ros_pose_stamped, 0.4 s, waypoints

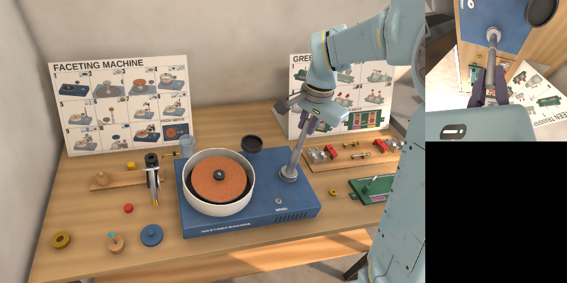R 11 -408 261, -1 -1 -100, 47 -88 0, 15. Base. Camera 344 29 690, -16 -69 -71, -98 19 4
pose: {position: {x: 0.0106, y: -0.4076, z: 0.2605}, orientation: {x: 0.970, y: 0.242, z: -0.004, w: 0.002}}
gripper: {position: 0.0153}
base: {forward: 0.0000, left: 0.0000, turn_left: 0.000}

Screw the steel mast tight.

pose: {position: {x: 0.0072, y: -0.4064, z: 0.2604}, orientation: {x: 0.982, y: -0.191, z: 0.002, w: 0.003}}
gripper: {position: 0.0085}
base: {forward: 0.0002, left: 0.0000, turn_left: 0.000}
